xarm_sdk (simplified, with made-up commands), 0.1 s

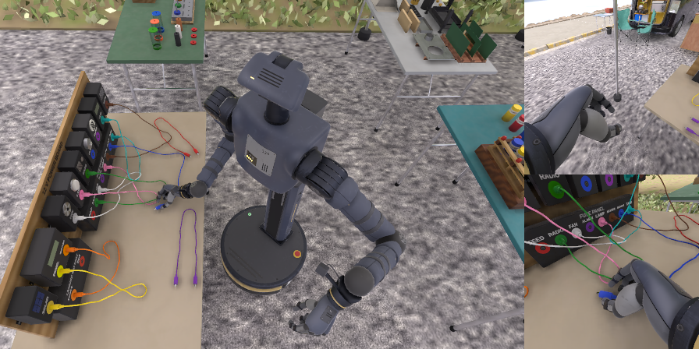R 367 -344 807, 69 -15 -71, -21 -98 0, 13, tips 15 27 124, 16 67 126, 6 43 74, -10 40 66, -22 39 60. L 403 393 1114, 18 -49 -85, -94 -35 0, 14, tips 15 -26 125, 15 -67 125, 7 -43 74, -10 -40 66, -21 -39 60. Base. Camera 625 393 2057, -46 -34 -82, -66 75 6
right.set_servo_cartesian([367.1, -344.3, 806.5, 180.0, -45.1, -12.3])
right.set_gripper_position(116)
right.move_thumb(15.1, 27.2, 123.9)
right.move_index(15.6, 67.4, 125.8)
right.move_middle(6.1, 43.2, 74.4)
right.move_ring(-10.1, 40.0, 66.5)
right.move_little(-21.7, 39.3, 60.1)
left.set_servo_cartesian([402.7, 393.5, 1114.5, 179.9, -31.8, -69.6])
left.set_gripper_position(120)
left.move_thumb(15.0, -26.5, 124.7)
left.move_index(15.2, -67.1, 125.4)
left.move_middle(6.5, -43.0, 74.5)
left.move_ring(-9.6, -40.0, 65.9)
left.move_little(-21.2, -39.2, 59.5)
base.move(0.0, 0.0, 0.0)

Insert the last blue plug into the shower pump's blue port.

right.set_servo_cartesian([370.2, -345.1, 795.5, 180.0, -45.0, -12.2])
right.set_gripper_position(115)
right.move_thumb(15.2, 27.1, 123.9)
right.move_index(15.6, 67.1, 125.0)
right.move_middle(6.0, 43.2, 74.5)
right.move_ring(-10.2, 40.1, 66.2)
right.move_little(-21.4, 39.3, 60.1)
left.set_servo_cartesian([402.3, 393.5, 1114.6, 180.0, -31.8, -69.6])
left.set_gripper_position(119)
left.move_thumb(15.1, -26.4, 124.6)
left.move_index(15.4, -67.0, 125.4)
left.move_middle(6.5, -43.2, 74.7)
left.move_ring(-9.6, -39.9, 65.9)
left.move_little(-20.6, -38.9, 58.7)
